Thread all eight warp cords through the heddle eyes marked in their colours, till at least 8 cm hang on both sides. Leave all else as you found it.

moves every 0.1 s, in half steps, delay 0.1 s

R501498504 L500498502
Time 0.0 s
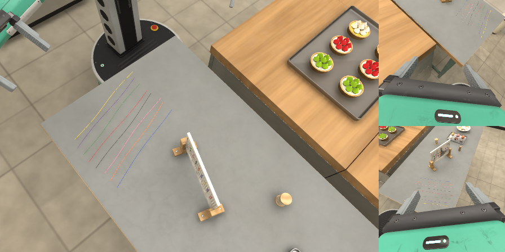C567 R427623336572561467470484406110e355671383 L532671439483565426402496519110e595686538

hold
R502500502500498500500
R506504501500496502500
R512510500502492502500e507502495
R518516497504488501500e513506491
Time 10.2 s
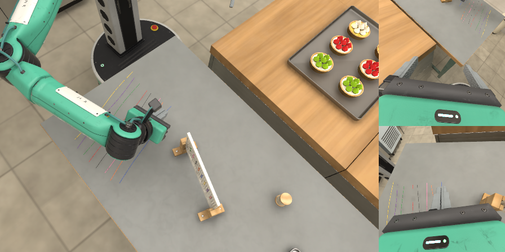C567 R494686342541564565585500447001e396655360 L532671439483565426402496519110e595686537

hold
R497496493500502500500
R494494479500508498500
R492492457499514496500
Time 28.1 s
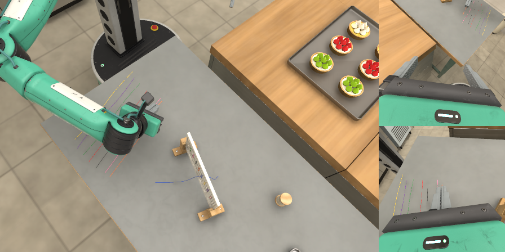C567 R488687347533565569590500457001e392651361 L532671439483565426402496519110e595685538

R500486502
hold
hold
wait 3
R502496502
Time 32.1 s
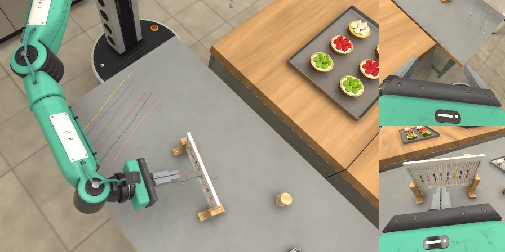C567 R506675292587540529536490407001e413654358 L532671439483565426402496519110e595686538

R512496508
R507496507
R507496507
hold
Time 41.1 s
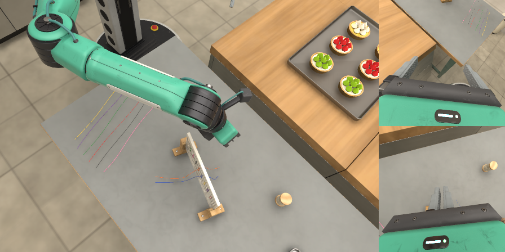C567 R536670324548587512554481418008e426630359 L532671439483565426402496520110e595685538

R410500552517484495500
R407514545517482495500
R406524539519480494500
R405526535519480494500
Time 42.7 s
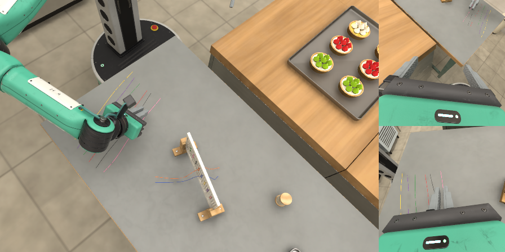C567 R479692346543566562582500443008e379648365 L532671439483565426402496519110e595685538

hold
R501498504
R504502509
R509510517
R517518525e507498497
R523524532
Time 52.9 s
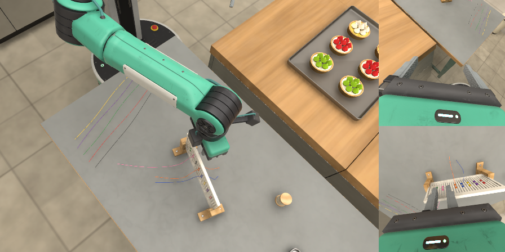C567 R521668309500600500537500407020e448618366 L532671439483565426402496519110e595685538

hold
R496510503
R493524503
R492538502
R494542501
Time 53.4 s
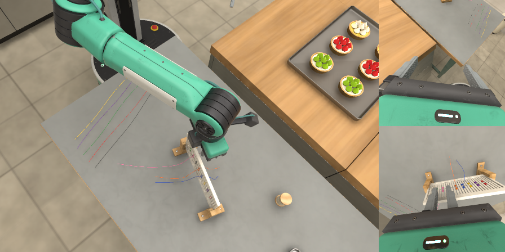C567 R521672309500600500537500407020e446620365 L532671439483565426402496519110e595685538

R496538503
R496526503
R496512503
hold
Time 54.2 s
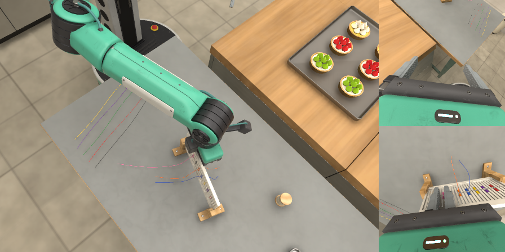C567 R520679309500600500537500407000e445623364 L532671439483565426402496519110e595685538

hold
R501498504
R507496507501496496500
R518496509502492489500
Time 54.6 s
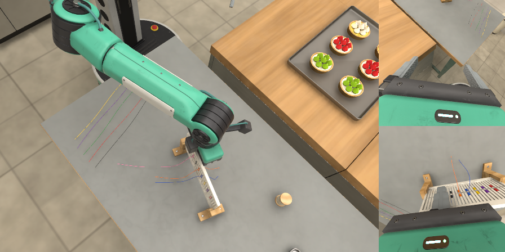C567 R521679309500600500537500407000e445623364 L532671439483565426402496519110e595685538

R531496514505486483500
R542494518508482478500
R547494521507480474500
R549494523507478472500
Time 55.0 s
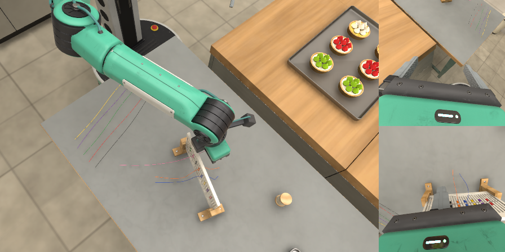C567 R528679312514599505547498412000e445624364 L532671439483565426402496519110e595685538

R547494521507478474500
R549492521509480474500
R549494523509480474500
R545492522507480474500
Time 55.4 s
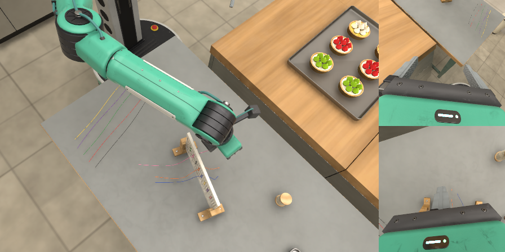C567 R539678316531594515560493420000e446628364 L532671439483565426402496519110e595685538

R534494518504484479500
R523494514503490485510
R510496508503496493509
hold
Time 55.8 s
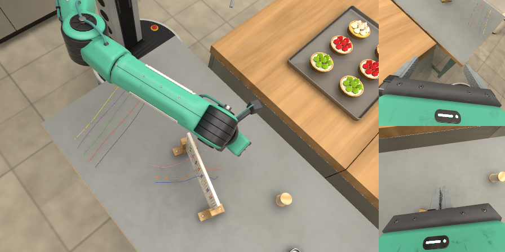C567 R546677319542588522566487426008e449632364 L532671439483565426402496519110e595685538

R498498502
hold
hold
hold
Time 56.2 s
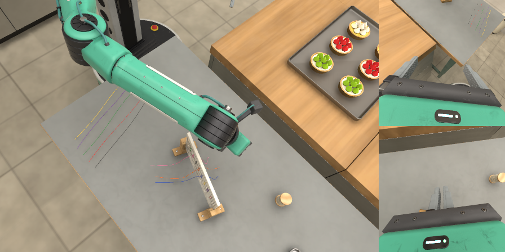C567 R546677319542588522566487426008e449632364 L532671439483565426402496519110e595685538

hold
hold
R496496503
hold
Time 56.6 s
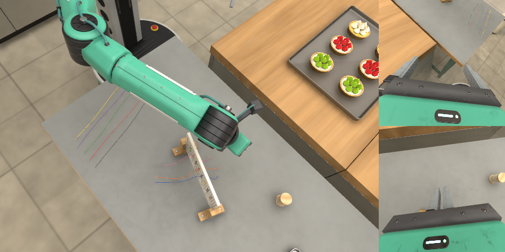C567 R546677319542588522566487426008e449632364 L532671439483565426402496519110e595685538

hold
hold
hold
hold
R489492508500498500500
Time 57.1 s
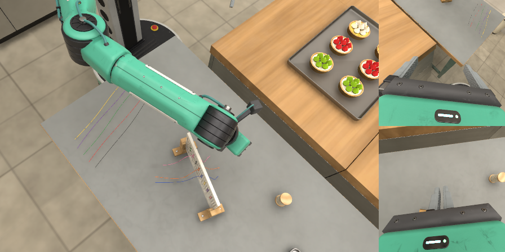C567 R546677319542588522566487426008e449632364 L532671439483565426402496519110e595685538

R478482512502496500500
R459468518506494497500e460484492
R439460524509492496500
R423458531511488496500
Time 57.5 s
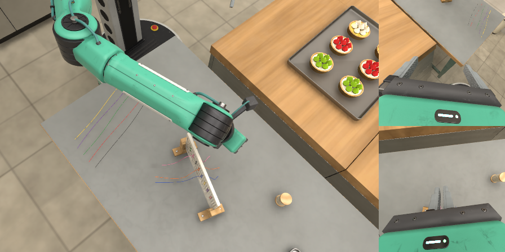C567 R541673321542587525568488428008e443630362 L532671439483565426402496520110e595685538

R413464537514486497500
R406476539514486497500
R404492539515486495500
R402508541515484495500
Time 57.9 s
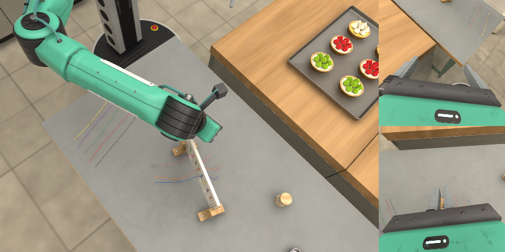C567 R523666328541584536574492433008e423629359 L532671439483565426402496520110e595686538

R404520541516484497500e419522501
R408530538516486497500e420522507
R410536538514486497500
R410540538514486497500
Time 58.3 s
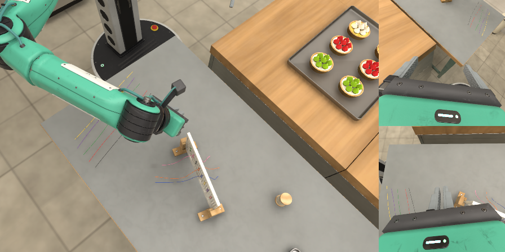C567 R503670335540578548580496441008e403634359 L532671439483565426402496520110e595686537

R410540538513486495500
R412540538513486495500
R415542537514486497500
R433548535512486498500
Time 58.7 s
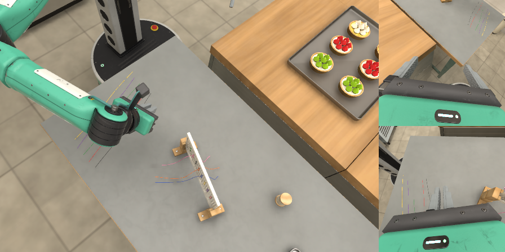C567 R481680343536571560586498450008e383642364 L532671439483565426402496520110e595686537

R457552531509488496500e479512508
R479542520506494499500e491506504
R494528513504496499500
R500514508
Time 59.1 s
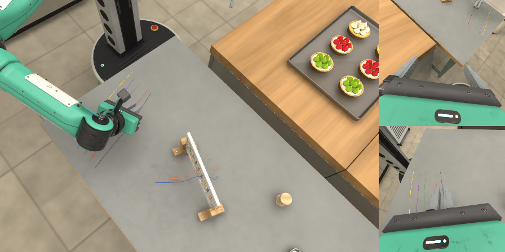C567 R473690348534567566589500455008e379643365 L532671439483565426402496519110e595685538

hold
R498498502
hold
R501498504
R504504509
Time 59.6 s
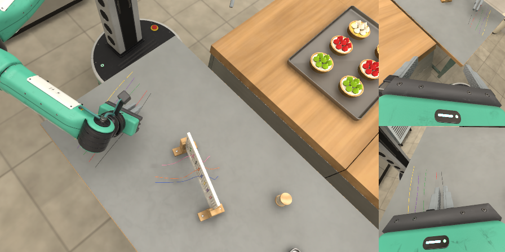C567 R473692349533566567590500456008e379644365 L532671439483565426402496519110e595685538

R508510519
R514518528
R517524535
R517526533
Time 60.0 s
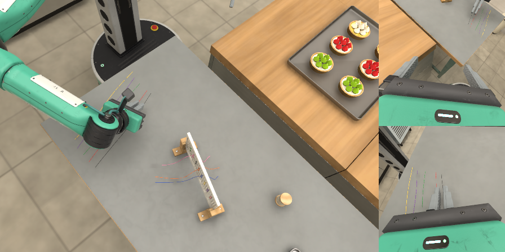C567 R476696354533566567590500456008e379645365 L532671439483565426402496519110e595685538

R512524528500502500500
R507518517
R502512508
hold
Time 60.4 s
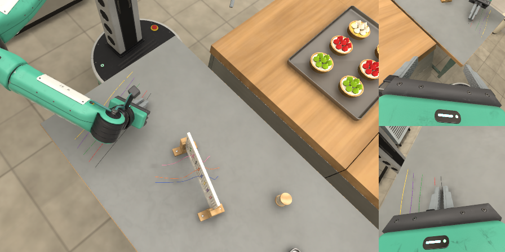C567 R478701357533566567590500456008e379647365 L532671439483565426402496519110e595685538

hold
R500500502500500500497
hold
hold
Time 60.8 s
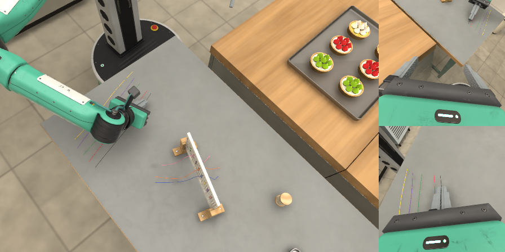C567 R478701357534566567590500456001e379647365 L532671439483565426402496519110e595685538

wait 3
R498492502
R498482500
R500466498
R502454498
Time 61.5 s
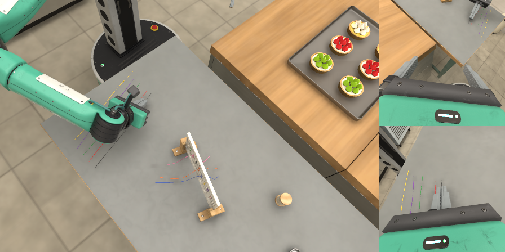C567 R477697357533566567590500456001e379646365 L532671439483565426402496519110e595685538

R502448498
R500450498
R500460498
R500472500
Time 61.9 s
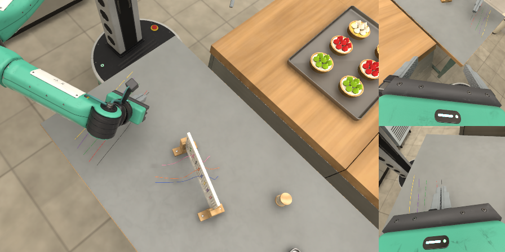C567 R477688356533566567590500456001e379644365 L532671439483565426402496519110e595685538

R500486502
hold
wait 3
R503498504
hold
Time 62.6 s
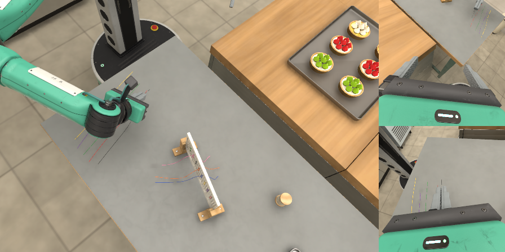C567 R478686356533566567590500456001e379644365 L532671439483565426402496519110e595685538

hold
hold
R502496491500504500500e508492498
R506494477500508500500
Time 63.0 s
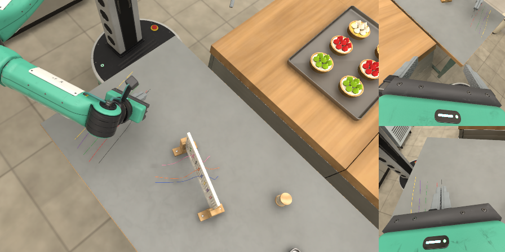C567 R478686355534566567589500455001e379643365 L532671439483565426402496519110e595686538

R514490457502514498500
R520488437503522495500
R525486418503528493500
R528484405502530491500
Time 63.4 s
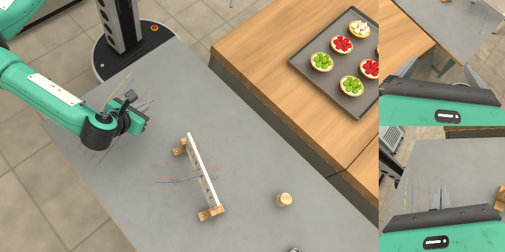C567 R481684344544564564583499444001e382643364 L532671439483565426402496519110e595686537

R530482403504532491500
R530482401506532491500e550502484
R530482401506532491500e554500485
R530482401506534491500e560504482
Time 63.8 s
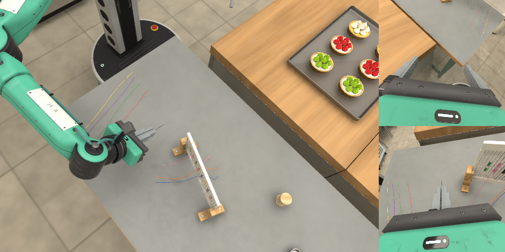C567 R488681322561557554568497427001e390644361 L532671439483565426402496519110e595686537

R529480399508534490500e568508485
R530480403508532490500
R538482421508528490500
R542486445508526490500
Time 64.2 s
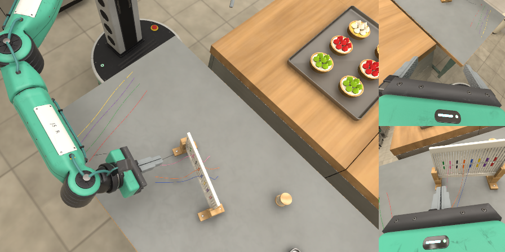C567 R495677299578548541547499412001e408646358 L532671439483565426402496519110e595685538

R538490476505518493500
R528492499503512495500
R516496507
R505498505500502498500
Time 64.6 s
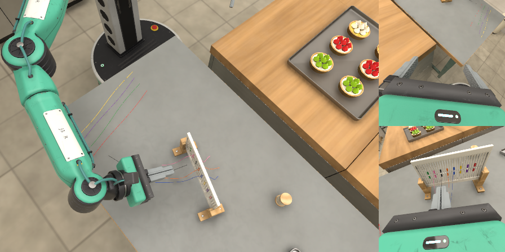C567 R501676295583544535538501408001e410647358 L532671439483565426402496519110e595685538

hold
hold
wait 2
R507496507
R514494509
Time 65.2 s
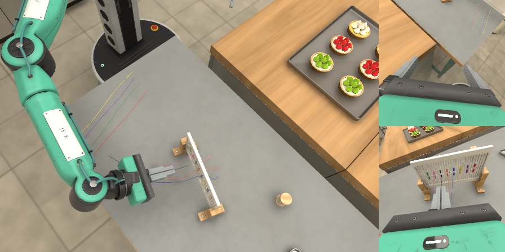C567 R502676295583543534538500407001e410647358 L532671439483565426402496519110e595685538

R518492511
R518492511
R514494509
R510496508
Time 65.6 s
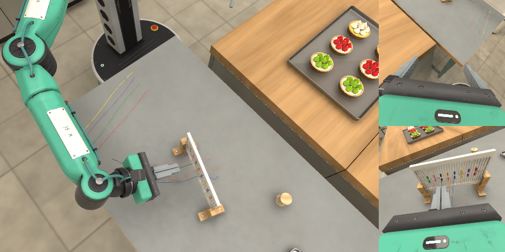C567 R505675297583543534538500407001e411647358 L532671439483565426402496519110e595685538

R507496507
R507496507
hold
hold
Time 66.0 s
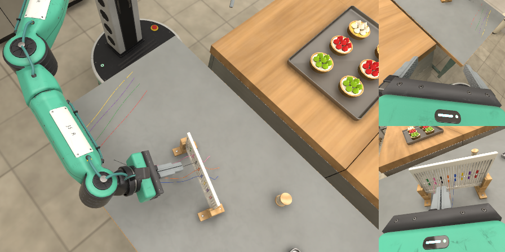C567 R507675298583543534538500407001e412647358 L532671439483565426402496519110e595685538

hold
hold
R507500507
R516502511
R525502513
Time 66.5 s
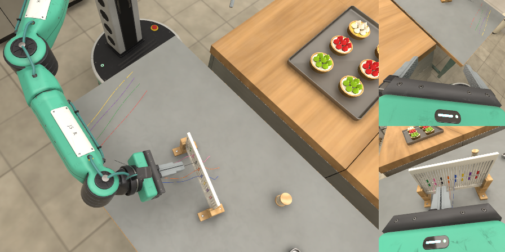C567 R508675298583543534538500407001e412647358 L532671439483565426402496519110e595685538

R527502513
R525506512
R520508510
R516508509
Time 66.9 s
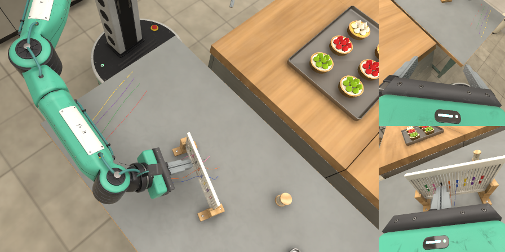C567 R514677300583543534538500407001e414648358 L532671439483565426402496519110e595685538

R512508508
R505504507
R501498506500500500508
hold
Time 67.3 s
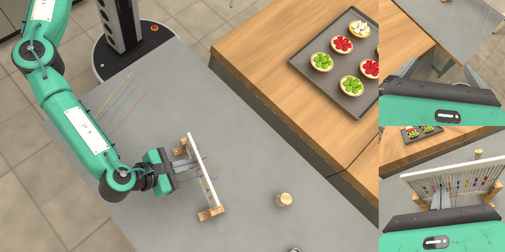C567 R516679301583543534538500407008e415649358 L532671439483565426402496519110e595685538

hold
hold
hold
hold
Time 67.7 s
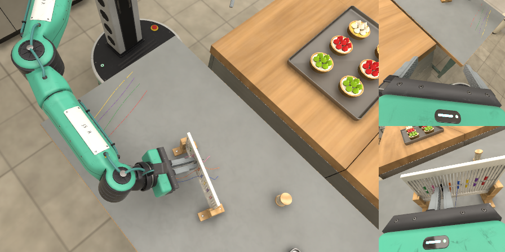C567 R516679301583543534538501407008e415649358 L532671439483565426402496519110e595685538

hold
R494490501497500505500
R490482500494500511512
R485468499490500520500
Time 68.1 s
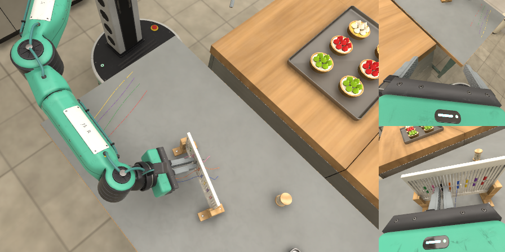C567 R515677301582547533538500407018e415646358 L532671439483565426402496519110e595685538

R481460498487500527500
R485454499486502531500e513440504
R493456503486502533500e523440504
R497454505486500533500e532444508
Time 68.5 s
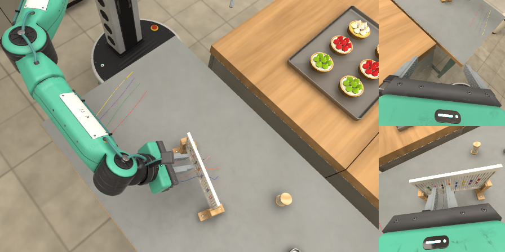C567 R512669300569567527537499407020e416635358 L532671439483565426402496519110e595686538

R496456503484500532500
R499456504484502532500
R501458506486502533500
R510464508486502533500
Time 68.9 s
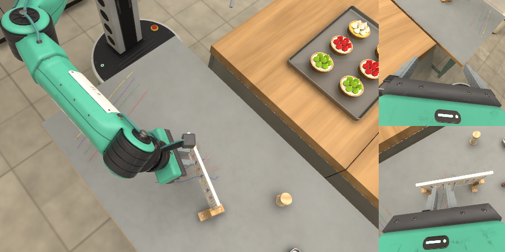C567 R512660300551584519537498407020e423623360 L532671439483565426402496519110e595686537

R519472513484502532500
R530482517484502532500
R538492519484502532500
R540506519484500532500
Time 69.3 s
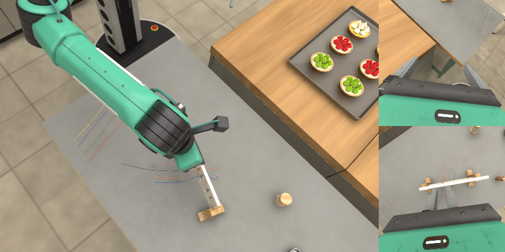C567 R518657303530595507536496407020e435616364 L532671439483565426402496519110e595686537

R534518516484500532500
R518534511487502529500
R505546507489502527500
R498540502492500520500
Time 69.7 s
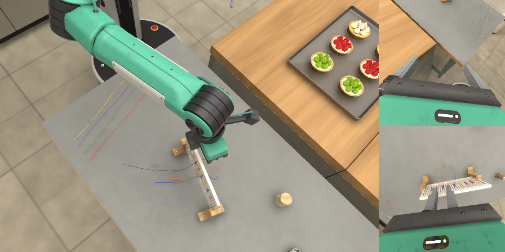C567 R523663305511599499537495407020e446615367 L532671439483565426402496519110e595686537

R498526502494500513500
R496510501497500507500
R496502503
hold
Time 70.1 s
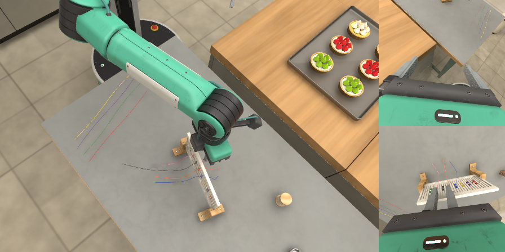C567 R523668305502600495537495407020e450616368 L532671439483565426402496519110e595685537

hold
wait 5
R496512501
R494526499
R493536497
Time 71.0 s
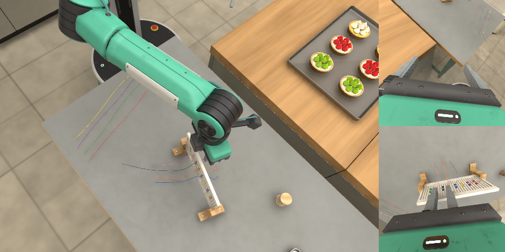C567 R523670305502600495537495407020e450618367 L532671439483565426402496519110e595686537

R494540499
R496536501
R496528501e512512498
hold
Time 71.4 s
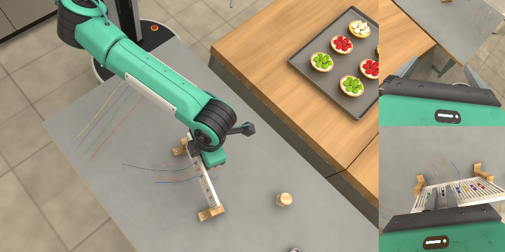C567 R522678304502600495537495407020e448621366 L532671439483565426402496519110e595686537

R501500504
hold
R498498502500500500480
hold
